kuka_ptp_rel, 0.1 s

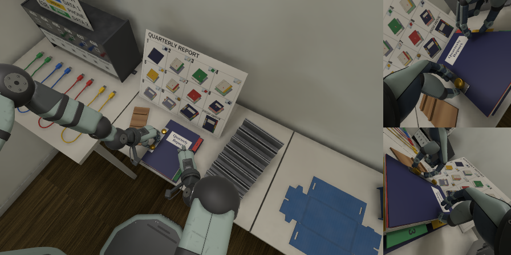R joints 88 -10 -1 88 -46 52 -52, 497 10 44, 35 29 -89, 69 56 46, 16, tips 13 26 103, 20 55 106, 5 55 105, -8 33 56. L joints 98 23 26 102 6 32 -42, 489 147 44, -1 0 -100, -95 30 1, 28, tips 13 -17 105, 20 -57 105, 5 -57 105, -9 -34 55. Torso joints 786. Base. Camera 307 -150 841, 36 22 -91, 48 -88 -2

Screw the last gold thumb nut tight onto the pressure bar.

R: PTP_REL {A1 0.00, A2 0.00, A3 -0.06, A4 0.03, A5 -0.11, A6 0.03, A7 -0.05}
R: GRIP(40.7)
L: PTP_REL {A1 0.17, A2 0.25, A3 -0.39, A4 2.05, A5 -0.34, A6 1.83, A7 -0.16}
L: GRIP(18.7)
